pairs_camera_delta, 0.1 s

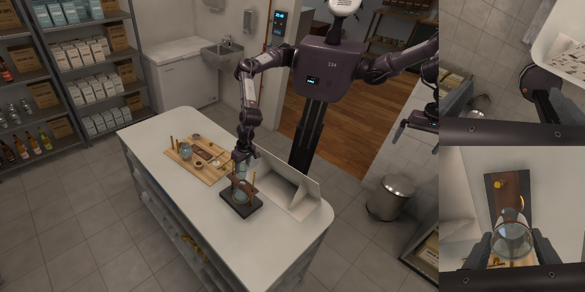R 108 103 1160, 0 76 64, -78 40 -48, 55. L 685 -3 857, 0 76 65, -88 -31 37, 110. Base. Camera 1087, 0 -76 -65

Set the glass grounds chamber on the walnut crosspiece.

R: position x=+7 y=+15 z=+13 rotation rx=-0.1 ry=+0.1 rz=-0.3 grip=-11 | L: position x=+0 y=+1 z=+0 rotation rx=+0.1 ry=+0.0 rz=+0.0 | base forward=+0 left=+0 turn_left=+0.0
